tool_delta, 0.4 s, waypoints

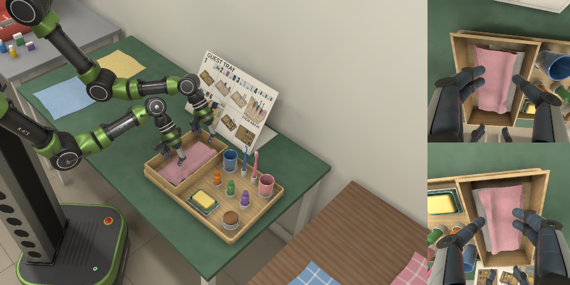R -151 1185 1054, 1 100 1, -73 0 68, 46, tips 0 -32 146, 12 31 147, -12 31 147. L -36 1185 1179, 0 100 0, 73 0 -68, 47, tips 0 32 146, 12 -31 147, -12 -31 147. Base. Camera 1312, 0 72 69, 100 0 0

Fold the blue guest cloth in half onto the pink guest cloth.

R499506489500500500501i500501500m500501500 L500493489500500500501t500501500m500500500 B500500500
